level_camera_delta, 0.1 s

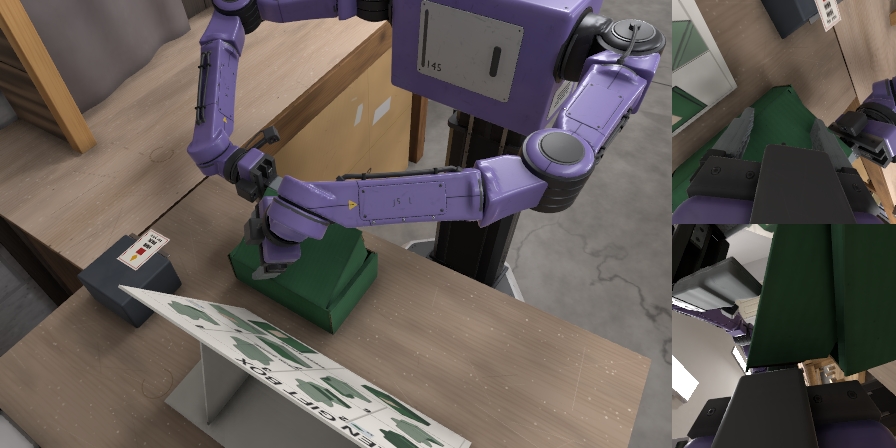R -100 625 613, 83 14 -54, -7 99 16, 0. L -167 630 514, -46 82 35, -10 -44 89, 80. Camera 737, -5 75 66, 100 6 0

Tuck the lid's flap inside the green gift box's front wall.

R499507498500500500500 L501505502494501504500
